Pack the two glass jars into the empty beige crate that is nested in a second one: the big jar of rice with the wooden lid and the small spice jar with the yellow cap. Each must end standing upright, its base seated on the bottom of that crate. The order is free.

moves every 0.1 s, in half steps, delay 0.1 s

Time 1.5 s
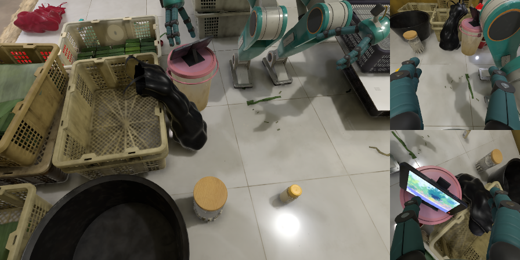C557 R493612412526582450462461416126t500425646i512574647m488574647e481512495 L611611392414550490491503599126t500575645i512426647m488426647e711563450

hold
R500494498500502498500
R501484494501506494500
R503474486501514488500
R506470474501520484500
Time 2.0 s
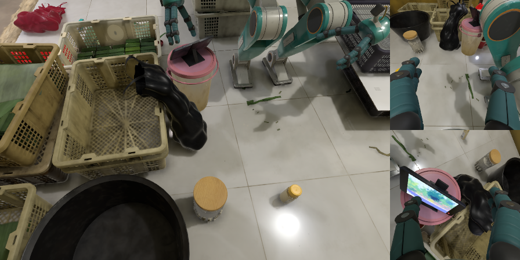C557 R493610411527582449458463417126t500425646i512574647m488574647e481511495 L611611392414550490491503600126t500575645i512426647m488426647e711563450

R507474463504524480500
R510482451504526478500
R513488445502526478500
R513494441502528476500
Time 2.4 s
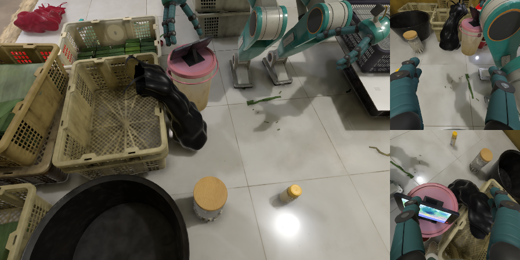C557 R495604402530579446438472426126t500425646i512574647m488574647e479512493 L611611392414550490491503600126t500575645i512426647m488426647e711563450

R514500437502528476500
R514504433502528478500
R515508427502528478500
R517512421502530480500
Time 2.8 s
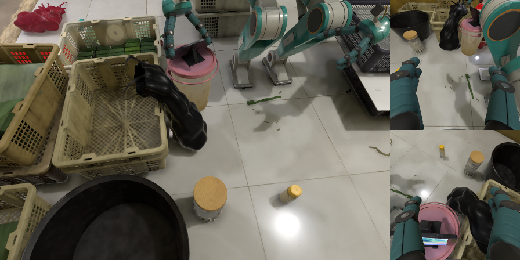C557 R498605388531574441420486441126t500425646i512574647m488574647e477524489 L611611392414550490491503600126t500575645i512426647m488426647e711563450

R518520415502530482500
R518528409501530484500
R521534405501530488500
R521538405501530494500
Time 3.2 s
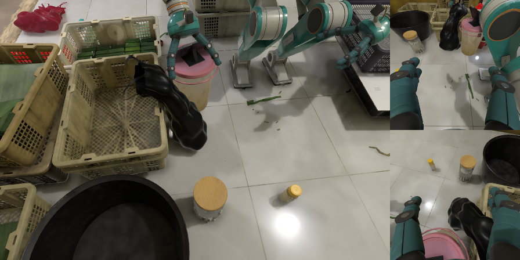C557 R502610368526571435408498461126t500425646i512574647m488574647e482549481 L611611392414550490491503600126t500575645i512426647m488426647e711563450

R520542407500528498500
R520548409500524500500
R518554413500524500500
R518558415500524500500
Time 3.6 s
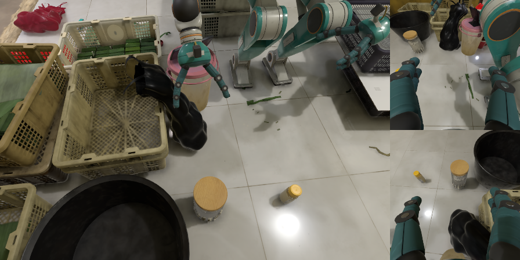C557 R506620347514571431402500480126t500425646i512574647m488574647e497574465 L611611392414550490491503600126t500575645i512426647m488426647e711563450

R518560415500522502500
R516562417500522502500
R515564419500522500500
R515566421500520500500
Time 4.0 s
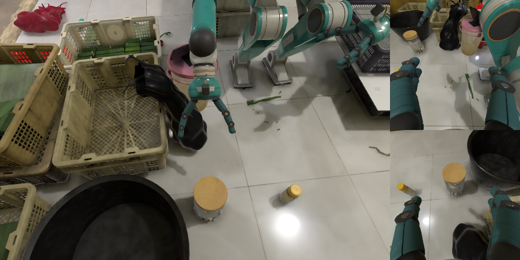C557 R510634329503571429400500497126t500425646i512574647m488574647e513587447 L611611392414550490491503600126t500575645i512426647m488426647e711563450

R515566427500518500500
R514564433500518502500
R511552445500516502500
R508538461500512500500
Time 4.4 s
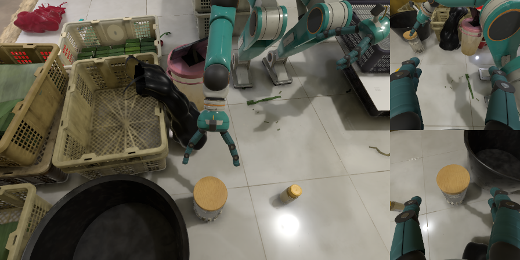C557 R514648313493571430400500510126t500425646i512574647m488574647e527591429 L611611392414550490491503600126t500575645i512426647m488426647e711563450

R502522478
hold
R498500500
hold
hold
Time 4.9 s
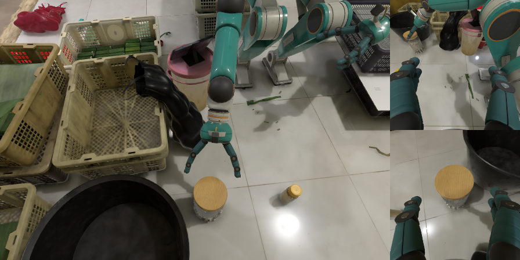C557 R514652309491571430401500514126t500425646i512574647m488574647e531591421 L611611392414550490491503600126t500575645i512426647m488426647e711563450

hold
hold
R498500500
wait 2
R500502500
R499512494
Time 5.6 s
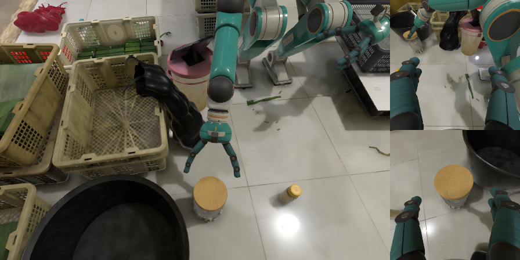C557 R514652309491571430401500514126t500425646i512574647m488574647e531591421 L611611392414550490491503600126t500575645i512426647m488426647e711563450

R497524484
R496538474
R495550469
R493556465
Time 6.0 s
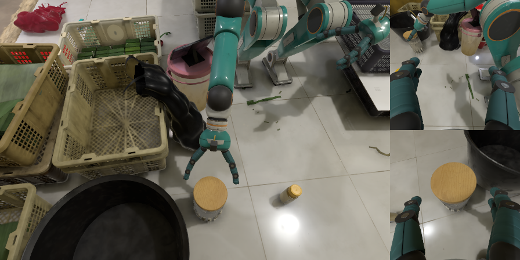C557 R514658305491571430401500514126t500425646i512574647m488574647e530591416 L611611392414550490491503600126t500575645i512426647m488426647e711563450

R495556463
R495546467
R496538476t500504500i500496500m500496500
R498530482t500511500i500489500m500489500
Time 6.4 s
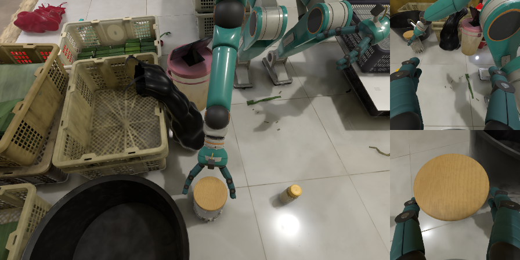C557 R512670297491570430401500514126t500425646i512574647m488574647e528589402 L611611392414550490491503600126t500575645i512426647m488426647e711563450

R497524486t500508503i500494502m500494502
R499512492t500500499i500499499m500499499
R500504498t500500499i500497499m500497499
Ri500498499m500498499
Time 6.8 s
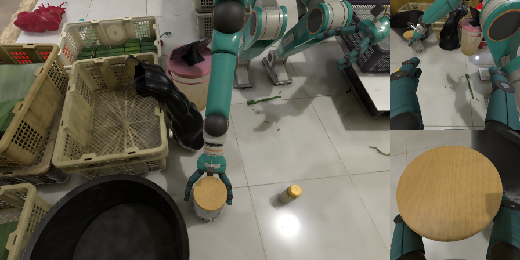C557 R512674295491570430401500514117t500432647i512566647m488566647e526586394 L611611392414550490491503600126t500575645i512426647m488426647e711563450

Rt500506499i500494499m500494499
Rt500511500i500489500m500489500
Rt500511500i500488500m500488500
R500500500t500508500i500489500m500489500
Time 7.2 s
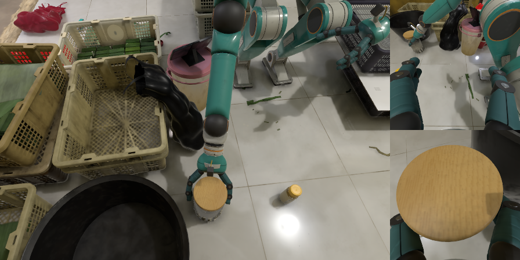C557 R512674295491571430401500514099t500440646i512556647m488556647e526586394 L611611392414550490491503600126t500575645i512426647m488426647e711563450

Rt500502502i500497501m500497501
Rt500515502i500490501m500490501
Rt500529500i500480500m500481500
Rt500532499i500478499m500479499
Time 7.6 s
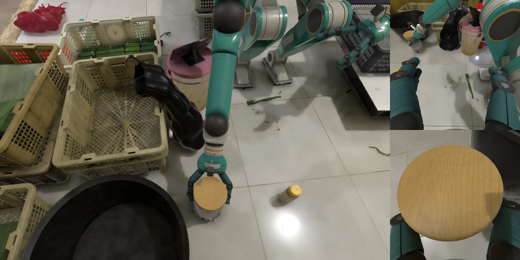C557 R512674295491571430401501514093t500442646i512552647m488552647e526586394 L611611392414550490491503600126t500575645i512426647m488426647e711563450

Rt500534497i500473497m500473497
Rt500534496
Rt500534497
Ri500473498
hold
R500498500
R504486502
R508472505
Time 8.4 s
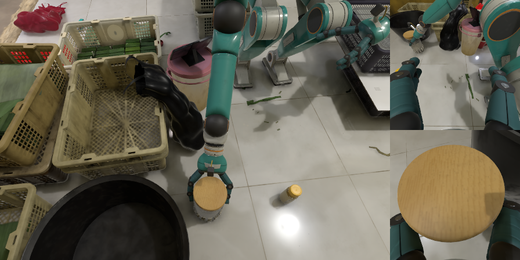C557 R512674295490571430401500513091t500443645i512551647m488551647e526586394 L611611392414550490491503600126t500575645i512426647m488426647e711563450

R514448503
R514432501498502502500e520516550
R516434505e516512542
R509448507e511508531
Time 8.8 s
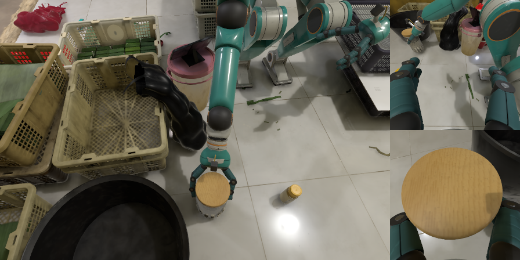C557 R515666297490571431401500514091t500443645i512552647m488551647e530589402 L611611392414550490491503600126t500575645i512426647m488426647e711563450

R504468502e507504513
Re502502502
hold
hold
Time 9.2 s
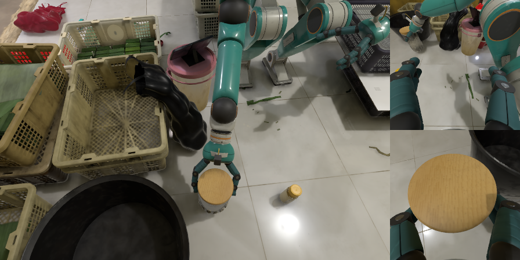C557 R516660298489571431401499515091t500443645i512551647m488551647e531589406 L611611392414550490491503600126t500575645i512426647m488426647e711563450

R494502495
R489512493
R485520491
R487524491
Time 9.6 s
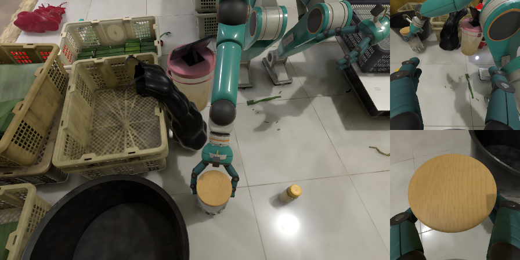C557 R514662297489571431401499515091t500443645i512551647m488551647e530589404 L611611392414550490491503600126t500575645i512426647m488426647e711563450

R490524495
R494520497
R498516498
R498518498t500526500i500480499m500480499
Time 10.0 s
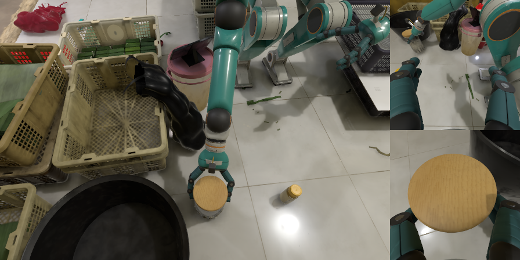C557 R512669295490571430401500514091t500443645i512551647m488551647e528587399 L611611392414550490491503600126t500575645i512426647m488426647e711563450

R500510500t500509501i500493500m500493500
Rt500499500i500501500m500501500
Rt500498500i500502500m500502500
Rt500498500i500503500m500503500
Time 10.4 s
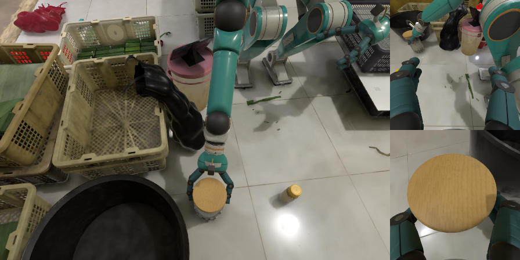C557 R512670295489570430401499514094t500441645i512552647m488552646e527586396 L611611392414550490491503600126t500575645i512426647m488426647e711563450

Rt500497500i500504500m500504500
Rt500491500i500512500m500512500
Rt500491500m500511500
Rt500495500m500508500
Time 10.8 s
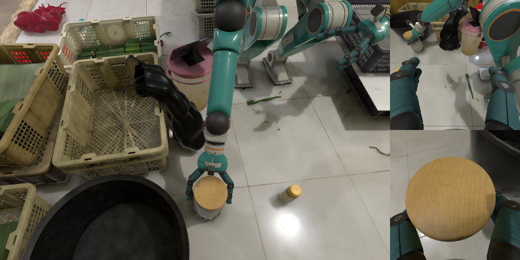C557 R512671295489571430401500514106t500435645i512558647m488558647e527586396 L611611392414550490491503600126t500575645i512426647m488426647e711563450

Rt500501500
hold
Rt500502500
Ri500501500
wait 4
R502502498
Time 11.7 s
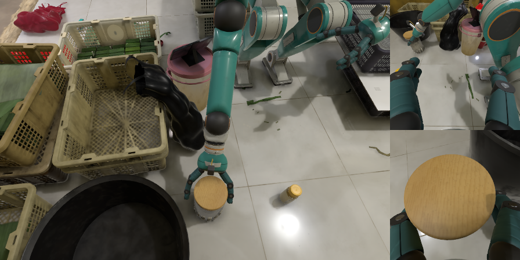C557 R512671295490571430401500514116t500432645i512566647m488566647e527586396 L611611392414550490491503600126t500575645i512426647m488426647e711563450

hold
hold
hold
R502510500
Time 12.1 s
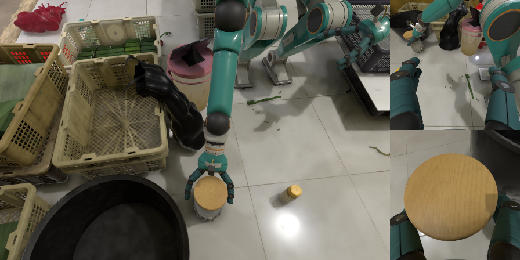C557 R512671295490571430401500514116t500432645i512566647m488566647e527586396 L611611392414550490491503600126t500575645i512426647m488426647e711563450

R506518501t500505500i500496500m500496500
R504512500t500513500i500489500m500488500
R502504500i500489500m500488500
Rt500508500i500489500m500489500
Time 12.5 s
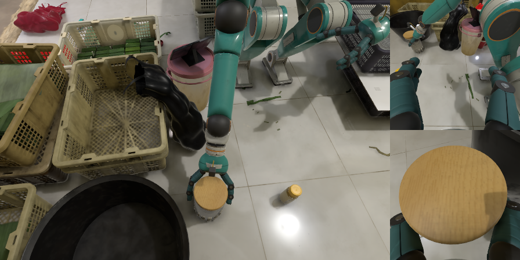C557 R513674295489571430401500514100t500441645i512559647m488558647e528585393 L611611392414550490491503600126t500575645i512426647m488426647e711563450

R500500500t500499501i500501500m500501500
Rt500506502i500494501m500493501
Rt500520502i500484501m500483501
Rt500530500i500476500m500475500
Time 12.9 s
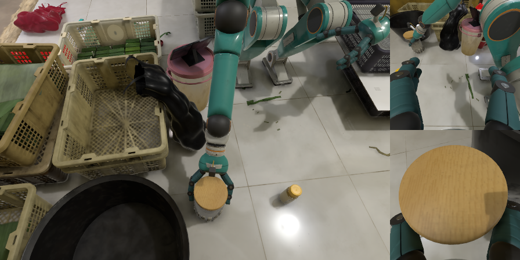C557 R513674295490571430401500514094t500443646i512554647m488554647e528585393 L611611392414550490491503600126t500575645i512426647m488426647e711563450

hold
Rt500532497i500473498m500472498
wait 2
Rt500532497
R500498500
R502486502
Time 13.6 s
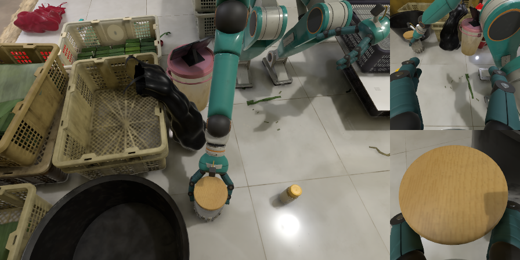C557 R513674295489571430401499514091t500445646i512553647m488553647e528585393 L611611392414550490491503600126t500575645i512426647m488426647e711563450

R502472504
R502448500
R504432496
R504432502
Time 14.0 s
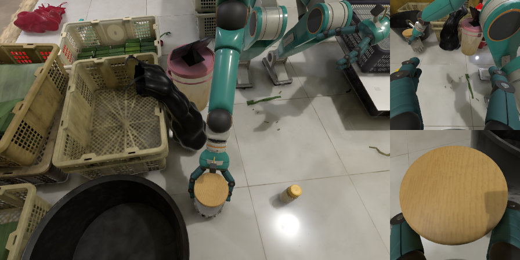C557 R514668296490571431401500515091t500445646i512553647m488553647e529587399 L611611392414550490491503600126t500575645i512426647m488426647e711563450

R504450504
R500470500
hold
R500492500498500500500
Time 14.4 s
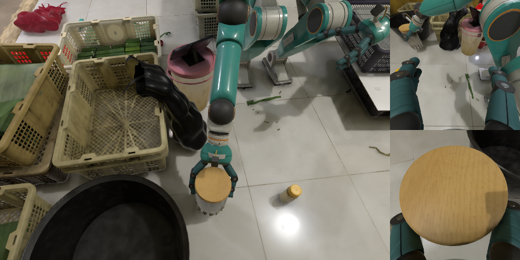C557 R514660297490571431401500514091t500445646i512553647m488553647e531589405 L611611392414550490491503600126t500575645i512426647m488426647e711563450

hold
R500488500
R502476502
R502458504
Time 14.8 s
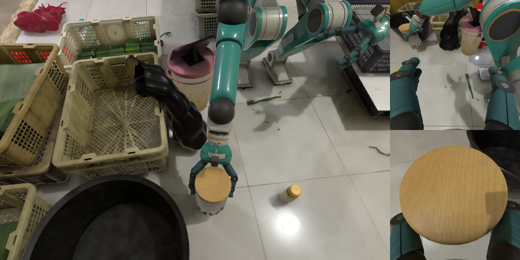C557 R514659297490571430401500515091t500445646i512553647m488553647e531589405 L611611392414550490491503600126t500575645i512426647m488426647e711563450

R497432506
R491412509
R481398510498502500500e490506527
R469396513e478506522
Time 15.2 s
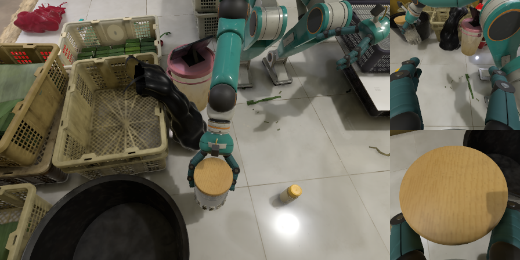C557 R513645298490571430401500515091t500445646i512553647m488553647e532590411 L611611392414550490491503600126t500575645i512426647m488426647e711563450

R450400516500502500500
R438410516500504500500
R420424517
R412436516498504500500
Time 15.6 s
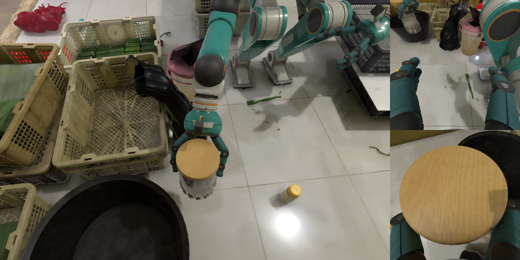C557 R501626301488571431401500517091t500445646i512553647m488553647e526591414 L611611392414550490491503600126t500575645i512426647m488426647e711563450

R404448517
R400458517500504500500
R398464517500504502500
R400470521500504502500
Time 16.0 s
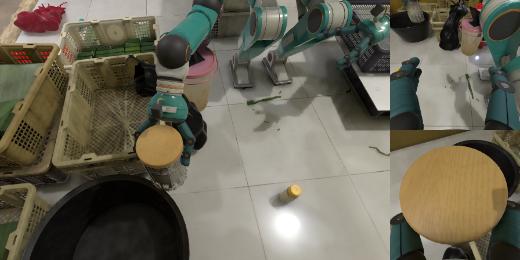C557 R480617304486571431402500520091t500445646i512553647m488553647e513589415 L611611392414550490491503600126t500575645i512426647m488426647e711563450

R399476529e434480514
R400478535500504500500e436478520
R404480543
R409484552500504502500
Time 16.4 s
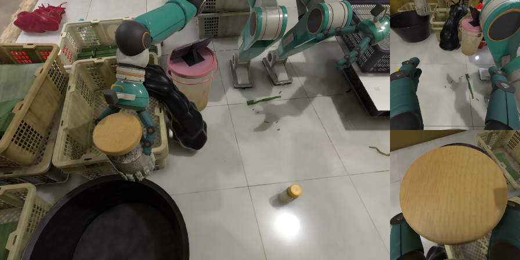C557 R458613311485571431402500522091t500445646i512553647m488553647e499585417 L611611392414550490491503600126t500575645i512426647m488426647e711563450

R414488561500506502500
R419492569500506500500
R425498576500504500500
R432502582500504500500
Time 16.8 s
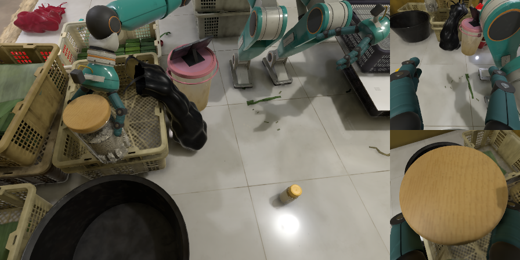C557 R439612324482571432403500525091t500445646i512553647m488553647e490581426 L611611392414550490491503600126t500575645i512426647m488426647e711563450

R440506587500504500500
R446510591500504502500
R451518592500504502500
R454526590500504500500
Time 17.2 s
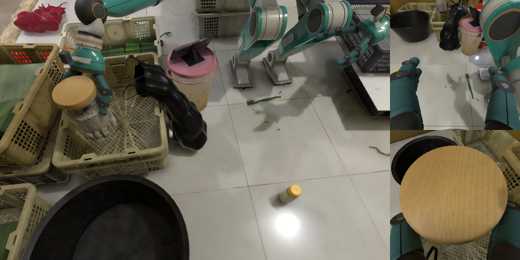C557 R426615343480571432404500528091t500445646i512553647m488553647e486578438 L611611392414550490491503600126t500575645i512426647m488426647e711563450

R458540585500504500500
R465554577500504500500
R476570566500504500500
R483582553500504500500
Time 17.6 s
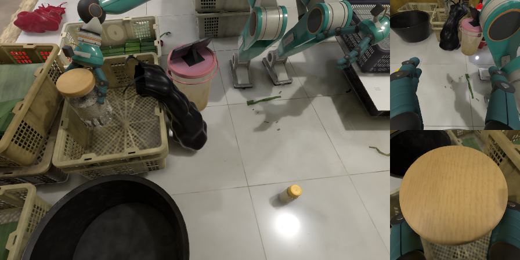C557 R418627361478571433405500531091t500445646i512553647m488553647e487576447 L611611392414550490491503600126t500575645i512426647m488426647e711563450

R495592534
R502594518500502500500
R509588509
R512574501
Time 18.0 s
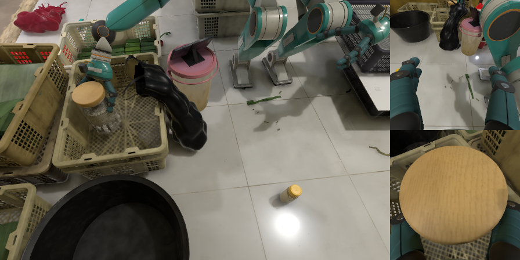C557 R417648367478571433405500532091t500445646i512553647m488553647e489578444 L611611392414550490491503600126t500575645i512426647m488426647e711563450

R510554497
R506538499502502502500
R504524500
R504516500
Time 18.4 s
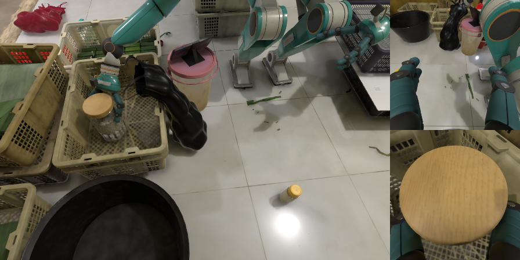C557 R419661367476571433406499533091t500445646i512553647m488553647e490580435 L611611392414550490491503600126t500575645i512426647m488426647e711563450

R502504500
R504504502
hold
hold
R504508500t500524499i500480499m500479499
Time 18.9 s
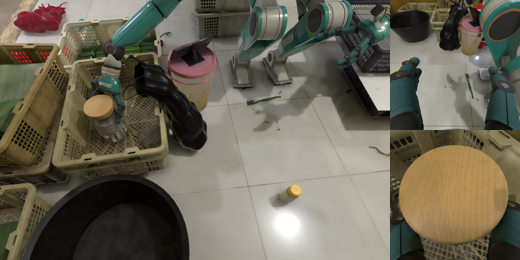C557 R419661367476571433406499533091t500445646i512553647m488553647e490580433 L611611392414550490491503600126t500575645i512426647m488426647e711563450

Rt500508500i500493500m500493500
Rt500499500i500501500m500501500
Rt500498500i500502500m500502500
Rt500497500i500503500m500503500
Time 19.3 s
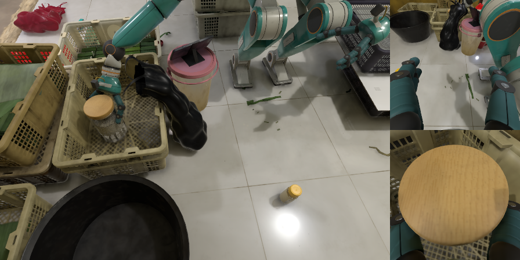C557 R419661366476571433406499533094t500444645i512554647m488554647e490580433 L611611392414550490491503600126t500575645i512426647m488426647e711563450

R502506500500500498500t500496500i500503500m500503500
Rt500490500i500511500m500511500
Ri500512500
Rt500495500i500506500m500506500
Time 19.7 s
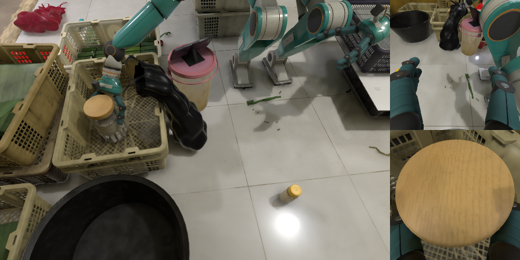C557 R419663367477571433406500533105t500438646i512560647m488560647e489580432 L611611392414550490491503600126t500575645i512426647m488426647e711563450

hold
Ri500498500
hold
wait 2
R498482502t500496500i500504500m500504500 L507500487
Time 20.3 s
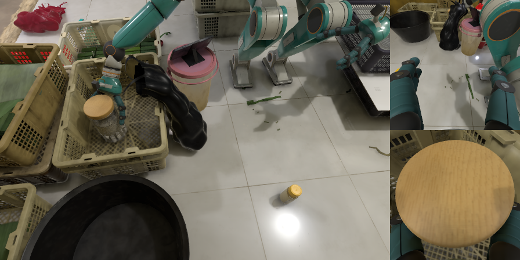C557 R419662367477571433406500533116t500433646i512566647m488566647e489580432 L611611392414550490491503600126t500575645i512426647m488426647e711563450

R496464504500498500500 L516500473
R493450505 L526500458
R491436507500498500500t500506500i500496500m500495500e504494543 L529500448
R491418509t500514500i500489500m500488500 L526500454
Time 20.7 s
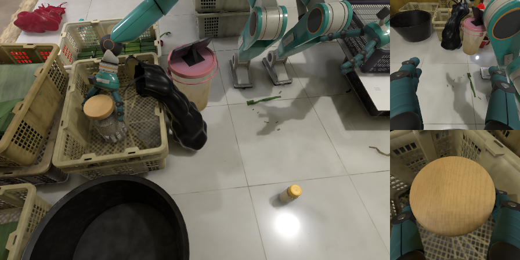C557 R418656367477571433405500532124t500429646i512570647m488570647e490580438 L614611387414550490491503600126t500575645i512426647m488426647e712562447

R489402509500496500500i500489500m500489500 L519500466
R491394507t500504500i500490499m500489499 L510500481
R496392504498496500500t500493500i500490500m500489500
R514396495500492500500i500489500m500488500
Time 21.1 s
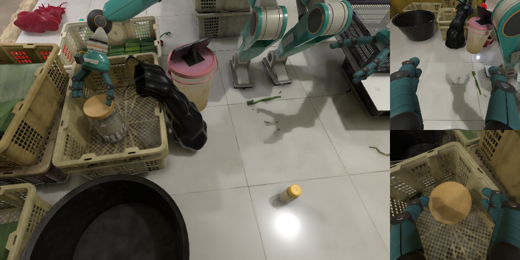C557 R416635369478571433405499530099t500441646i512557647m488557647e488576450 L618611379414550490491503600126t500575645i512426647m488426647e712562442

R532402485500490500500t500501500i500498500m500498500
R555422473500490498500t500517501i500492500m500492500
R574444462500488498500t500510500i500496500m500496500
R587468454500486500500t500513499i500496500e520512500
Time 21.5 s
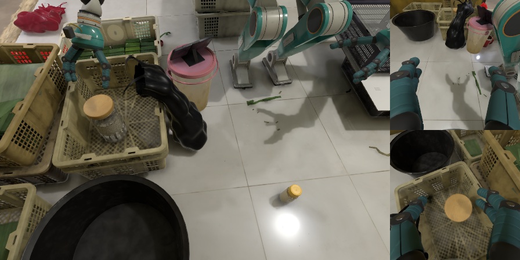C557 R423614366482572433403499525091t500440646i512549647m488548647e487572457 L618611379414550490491504599126t500575645i512426647m488426647e712562442

R593486450500486500500t500508499e525520490
R595500448500488500500t500511500i500489499m500489499e528524484
R593510448502488500500t500499500i500499500m500499500e528524480
R593514448502488500500t500499500i500501500m500501500
